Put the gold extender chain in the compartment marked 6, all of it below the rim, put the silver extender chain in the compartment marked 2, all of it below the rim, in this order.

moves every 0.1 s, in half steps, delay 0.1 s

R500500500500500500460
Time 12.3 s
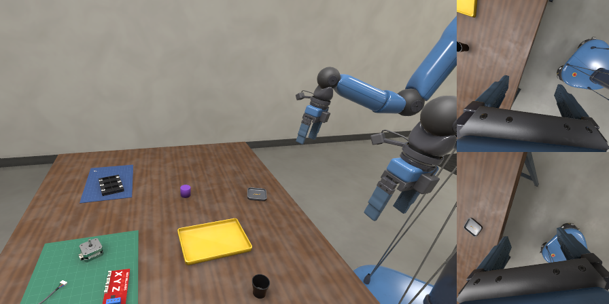C525 R579595492484599499565511575094e667555498 L594590379485599505589511544094e677559388

R493494493502496502460 L496488499499500504500
R481484481503490505460 L488468498496498510500
R467474466505482509500 L478444496493498515500
R455468456508476511460 L470426495492498521500
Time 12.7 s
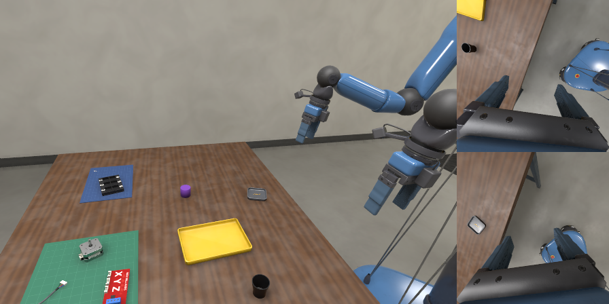C525 R576593489481598500560511579075e665555497 L592585378480598503588516544094e677559388

R448462449510472514460 L464416494492498525500
R444460444508470513472 L462410494492498525500
R444460444508470513500 L464412494492498525500
R444460446508470515500 L468420495492498523500
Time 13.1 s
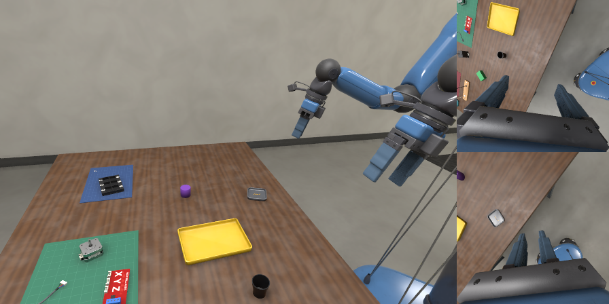C525 R564585478472596501540511591026e658551492 L585566377462593497583535544094e672557388

R446460447508470515500 L476438496493498519500
R446458445510470516500 L484456497496498513500
R444458444510470516500 L492476499
R444458444508470513500 L496492499500500502500
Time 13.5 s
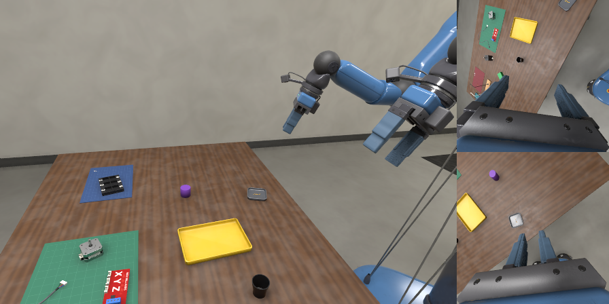C525 R550575464459591500514507599026e648544485 L580553376451587492577547543094e667556388

R448460447508472513500
R452462450508474513500
R462470459506480511500 L502500500
R476478474503486509500
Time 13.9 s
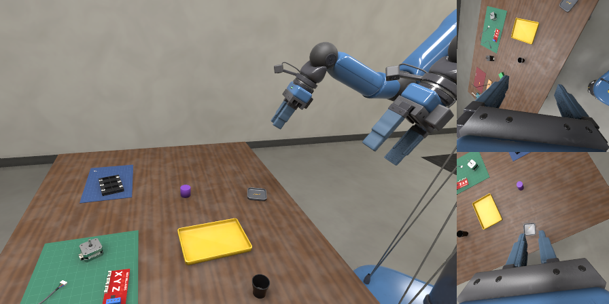C525 R540567454452588497495501600026e642538481 L579553376451587492577547543094e667556388

R488488486501492504500
hold
hold
hold
R500502500 L500502500
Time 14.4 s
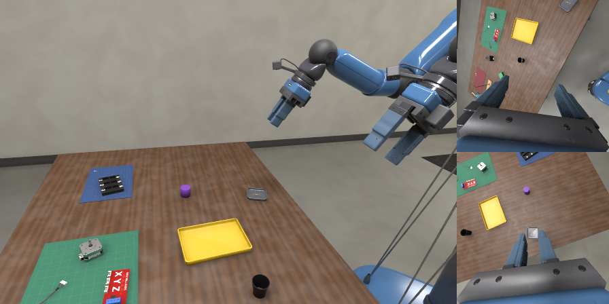C525 R538565451450587495491500600026e640536479 L580553376451587492577547543094e667556388

R500510500e500512500 L500510500e500512500
R500522500e500524500 L500522500e500524500
R500532500e500534500 L500532500e500534500
R500540500e500540500 L500540500e502540500
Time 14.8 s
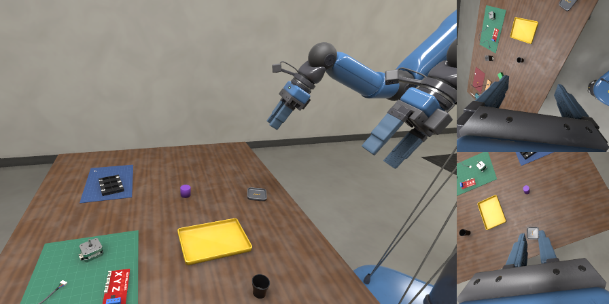C525 R538569451450587495491500600026e640540479 L580557376451587492577548543094e668560388

R500550500e502544500 L500550500e506544501
R500550500e502544500 L500550500e508544501
R500544500e502542500 L502542500e504542501
R502538500e500542500 L502538500e500540500
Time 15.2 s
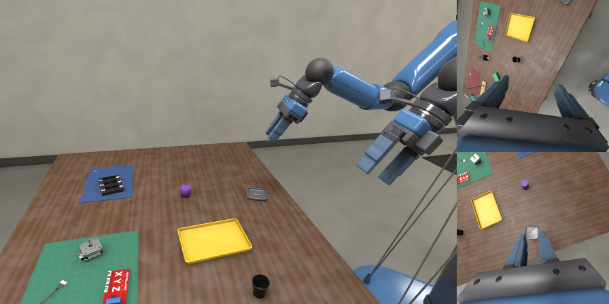C525 R538579451450587495491500600026e640548479 L579566376451587492577547543094e668568388

R502538500e500542500 L500538500e500540500
R500540500e500540500 L500540500e500540500
R500538500e500540500 L500538500e500540500
R500538500e500540500 L500538500e500540500
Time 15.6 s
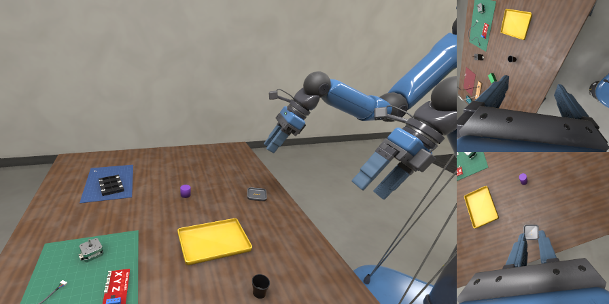C525 R538588451450587495491500600026e640557479 L580575376451587492577548543094e669577388

R500540500e500540500 L500538500e500540500
R500540500e500540500 L502540500e502540500
R502538500e500540500 L502540500e502540500
R502538500e500540500 L500538500e500540500
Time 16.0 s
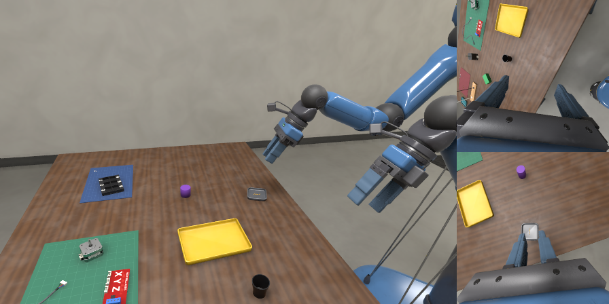C525 R538598451450587495491500600026e640568479 L580586376451587492577547543094e669588388

R500538500e500540500 L500538500e500540500
R500538500e500540500 L500538500e500540500
R500538500e500540500 L500538500e500540500
R500538500e500540500 L500538500e498540500
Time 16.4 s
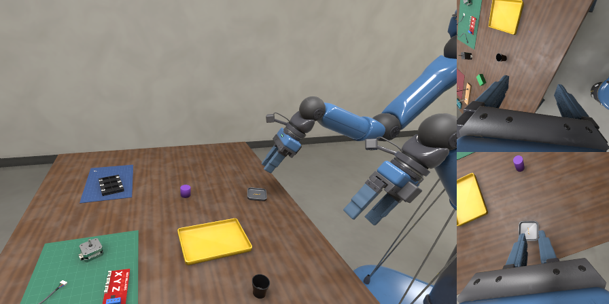C525 R538606451450587495491500600026e640575479 L580593376451587492577548543094e669595388

R500534500e500540500 L500534500e496540499
R500526500e498538500 L502526500e492536499
R500516500e498524500 L502516500e494524499
hold
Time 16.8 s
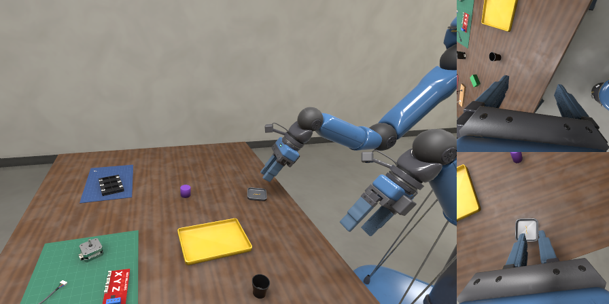C525 R538613451450587495491500600026e640583479 L580601376451587492577547543094e668604388

L500500500
hold
hold
hold
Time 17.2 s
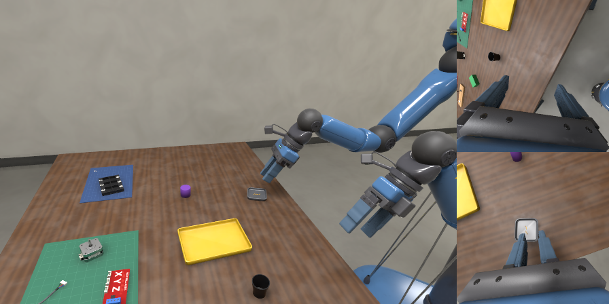C525 R538614451450587495491500600026e640584479 L580602376451587492577548543094e667604388

R487514492500498500490
R475528482
R469534477
R469534477500500502500
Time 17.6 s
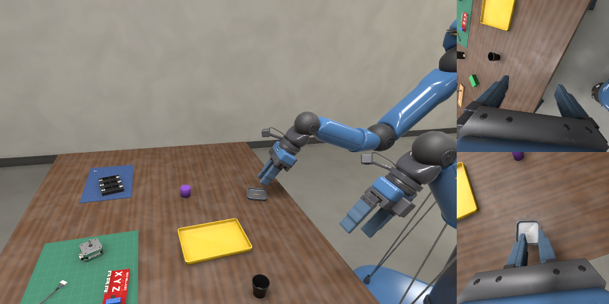C525 R535617449450587495490500599017e638582478 L580602376451587492577548543094e667604388

R480530485
R489522492
R494518497
R498514500
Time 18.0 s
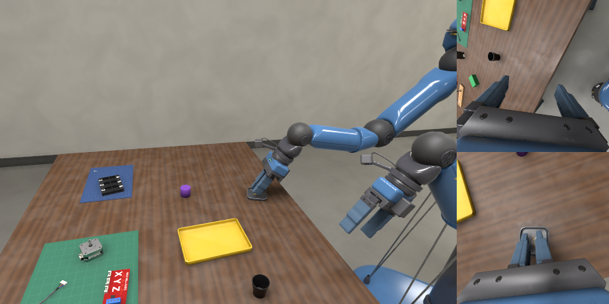C525 R530624445450586495490500599016e635578476 L579602376451587492577547543094e667604388

R500510502
hold
hold
hold
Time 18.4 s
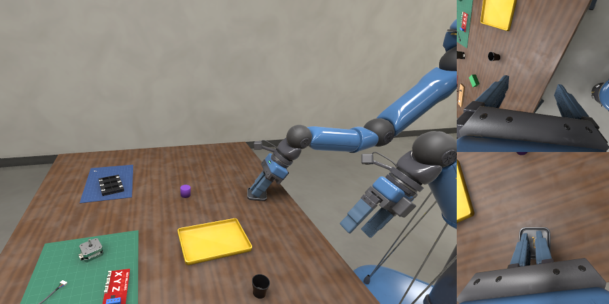C525 R530625445449586495490500599016e634577476 L580602376451587492577548543094e667604388

R500506502500500500490
hold
hold
hold
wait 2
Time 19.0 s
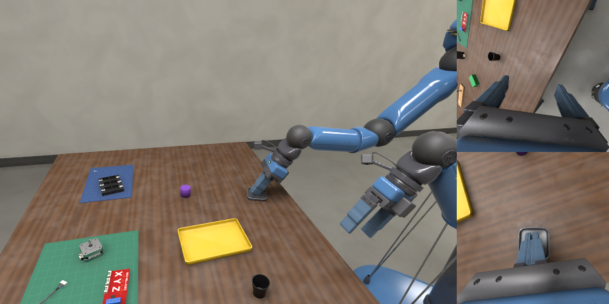C525 R530625445449586495490500599002e634578476 L580602376451587492577548543094e667604388

R500494500
R500472502
R497450516500502500500
R496444538500506500500
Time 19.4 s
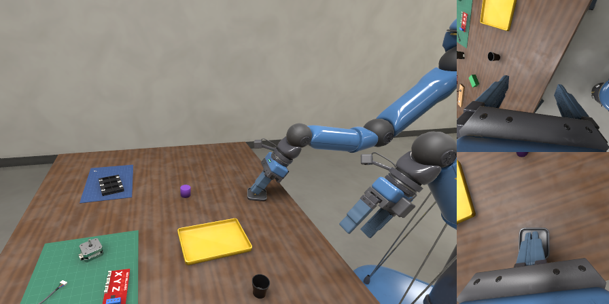C525 R529621446449586495490500599002e634578476 L579602376451587492577547543094e667604388

R494454564500510500500
R492470588500514500500
R489482602500516500500
R487486605500516500500
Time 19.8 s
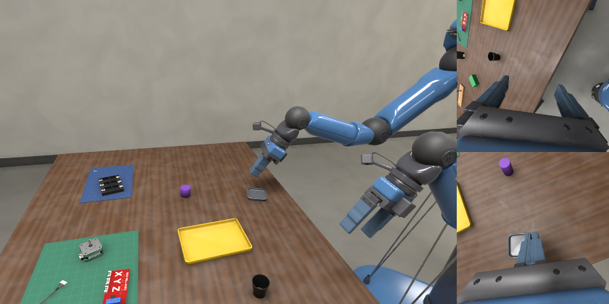C525 R528613459449586498497500600002e633579481 L580602376451587492577547543094e667604388

R487488605500518500500
R489486606502518500500
R491484604502516500500
R489484604500516500500
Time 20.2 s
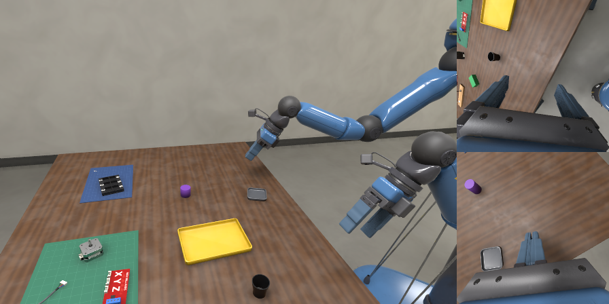C525 R525609485449586506512500599002e631579493 L579602376451587492577547543094e667604388

R489486606500518500500
R489486604500518500500
R489486602500516500500
R490486596500516500500
